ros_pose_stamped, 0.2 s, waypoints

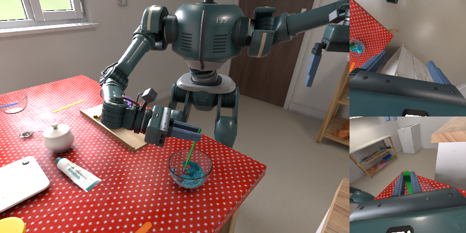R 537 47 890, -18 95 -24, 98 18 0, 16. L 445 354 1021, 0 0 -100, 0 100 0, 110. Base. Camera 983 105 1196, -84 -21 -50, -25 97 0
right_pose: {position: {x: 0.5372, y: 0.0474, z: 0.8901}, orientation: {x: -0.505, y: -0.605, z: -0.393, w: 0.473}}
right_gripper: {position: 0.0162}
left_pose: {position: {x: 0.4445, y: 0.3539, z: 1.0212}, orientation: {x: 0.000, y: -1.000, z: 0.000, w: 0.000}}
left_gripper: {position: 0.1100}
base: {forward: 0.0000, left: 0.0000, turn_left: 0.000}

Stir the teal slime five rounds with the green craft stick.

right_pose: {position: {x: 0.5277, y: 0.0702, z: 0.8905}, orientation: {x: -0.505, y: -0.605, z: -0.392, w: 0.475}}
right_gripper: {position: 0.0002}
left_pose: {position: {x: 0.4446, y: 0.3542, z: 1.0210}, orientation: {x: 0.000, y: -1.000, z: 0.000, w: 0.000}}
